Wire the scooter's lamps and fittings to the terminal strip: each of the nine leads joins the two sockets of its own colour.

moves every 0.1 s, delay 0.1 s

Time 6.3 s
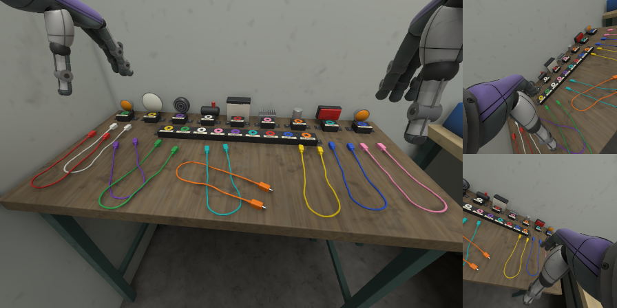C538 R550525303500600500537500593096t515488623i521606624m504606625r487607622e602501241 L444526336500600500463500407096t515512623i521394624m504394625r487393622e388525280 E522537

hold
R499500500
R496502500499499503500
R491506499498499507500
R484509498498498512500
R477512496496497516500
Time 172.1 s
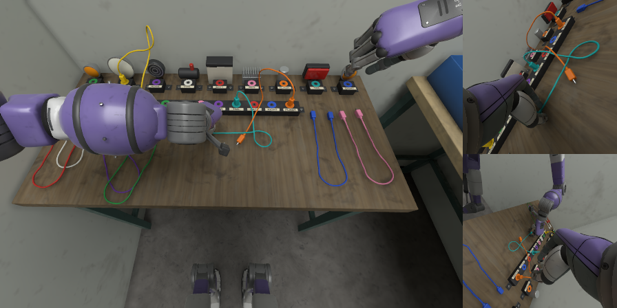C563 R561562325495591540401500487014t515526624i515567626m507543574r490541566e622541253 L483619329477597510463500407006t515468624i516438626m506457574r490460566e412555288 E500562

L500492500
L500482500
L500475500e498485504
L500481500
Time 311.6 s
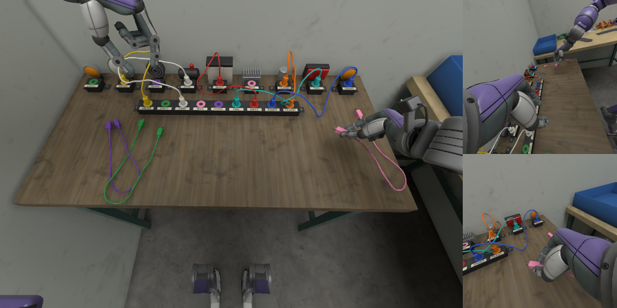C563 R572600317451583527566515574001t515536623i516559624m507545562r490543556e627531234 L461558323511597476409500458015t515474624i515432625m506457574r490460566e388520270 E500562

R481497494495482499500
R481498495495482498500
R481498495495481497500
R480498495495481497500
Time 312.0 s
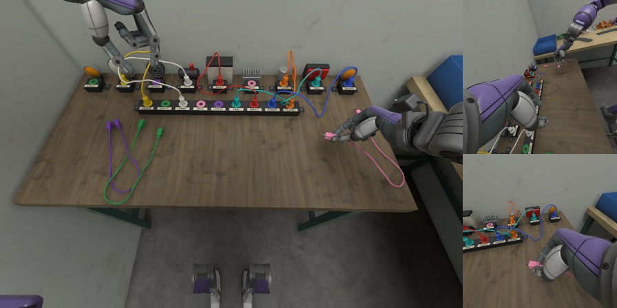C563 R564599313448585507545519587001t515536623i516559624m507545562r490543556e627531235 L461557323511597476409500458015t515474624i515432625m506457574r490460566e388520270 E500562

R480498496495482497500
R479497496496481496500
R478498495496481495500
R478498494496481495500e495505522
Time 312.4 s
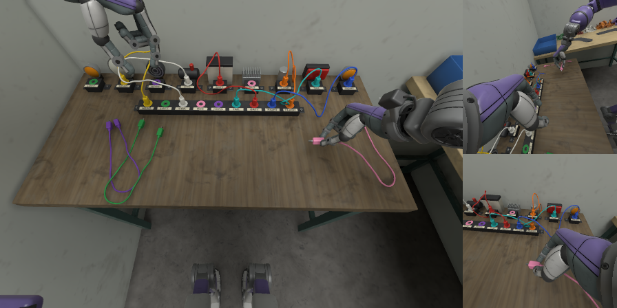C563 R555598310454588488520524595001t515536623i516559624m507545562r490543556e626534240 L461557323511597476409500458015t515474624i515432625m506457574r490460566e388520270 E500562

R479498495497482495500e495505521
R479497495498482495500
R478498493498482495500
R477498494499482494500
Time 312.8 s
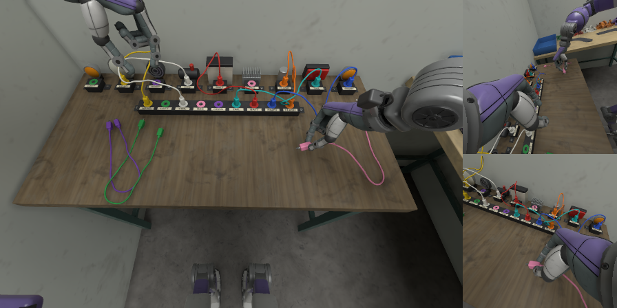C563 R546597307466590473496527596001t515536623i516559624m507545562r490543556e624537249 L461558323511597476409500458015t515474624i515432625m506457574r490460566e388520270 E500562

R477498494499482494500
R476498493499482494500
R476498492500482493500
R476498491501482493500
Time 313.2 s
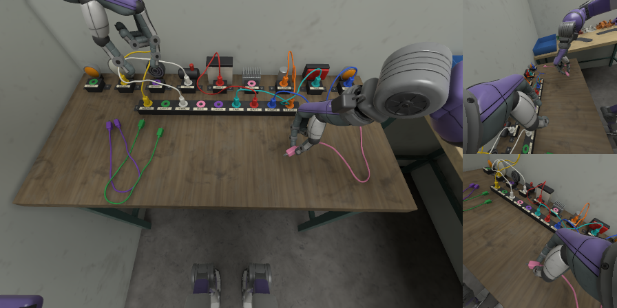C563 R537597304483592465473530592001t515536623i516559624m507545562r490543556e619541260 L461558323511597476409500458015t515474624i515432625m506457574r490460566e388520270 E500562

R475497492502482493500e482502530
R475498491502482493500
R474498491503482493500
R473498490503483494500
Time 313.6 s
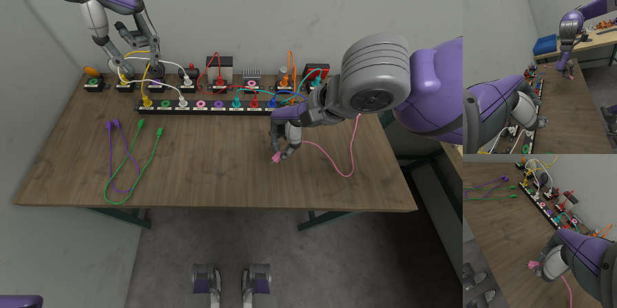C563 R527595300503594466453531582001t515536623i516559624m507545562r490543556e611542273 L461557323511597476409500458015t515474624i515432625m506457574r490460566e388520270 E500562

R472498489504483494500
R471498490505483494500
R470498491506483494500
R468498494507483494500
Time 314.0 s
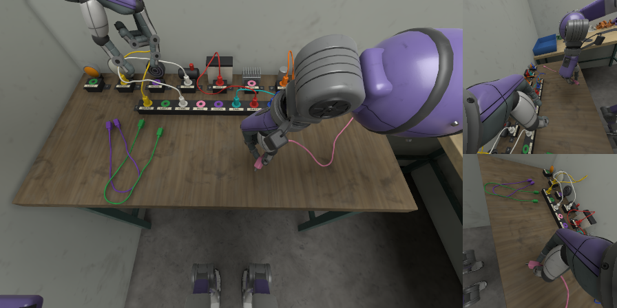C563 R515595296519595475436531570001t515536623i516559624m507545562r490543556e600544285 L461557323511597476409500458015t515474624i515432625m506457574r490460566e388520270 E500562

R467499497508484494500e460497527
R466500500509484495500e459496524
R465500502509484496500e459496520
R464500503510484496500
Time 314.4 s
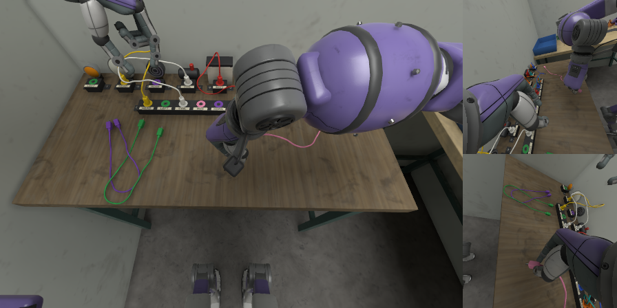C563 R502594296531595493423529557001t515536623i516559624m507545562r490543556e583544296 L461557323511597476409500458015t515474624i515432625m506457574r490460566e388520270 E500562

R463500504511485497500
R460501504512486497500
R459500506514487498500
R463502513515487499500
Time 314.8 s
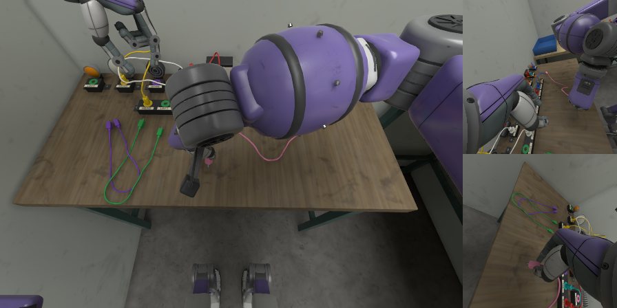C563 R485595298535592516414526543001t515536623i516559624m507545562r490543556e564543303 L461558323511597476409500458015t515474624i515432625m506457574r490460566e388520270 E500562

R470504521515488500500
R482506531515489501500e491496501
R493508539516490501500e504495501
R499509546518492502500e512499500
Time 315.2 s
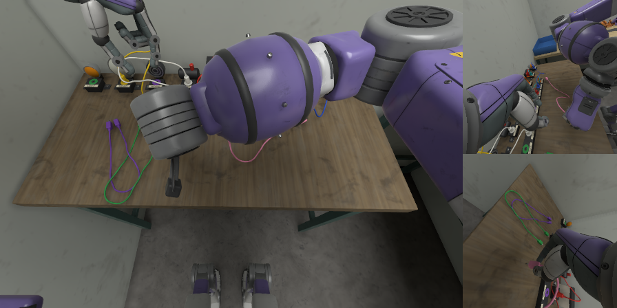C563 R474596310531585542407518533001t515536623i516559624m507545562r490543556e553541304 L461557323511597476409500458015t515474624i515432625m506457574r490460566e388520270 E500562

R501510549518494503500e513504498
R502507552517495504500e513505497
R503505553516497504500e512505498
R505505553512498503500e509505498
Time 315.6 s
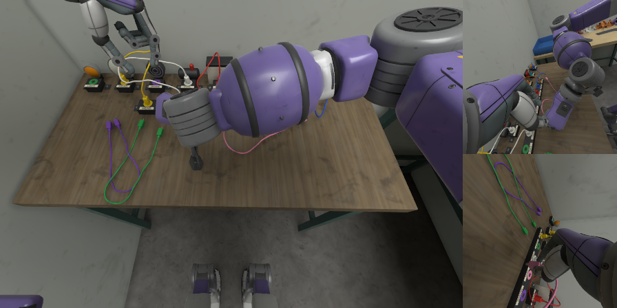C563 R474599332523573565404506528001t515536623i516559624m507545562r490543556e557542304 L461557323511597476409500458015t515474624i515432625m506457574r490460566e388520270 E500562

R506506551508499502500e506505498
R506511540e502506498
R504517527e499509498
R502512513e499507499
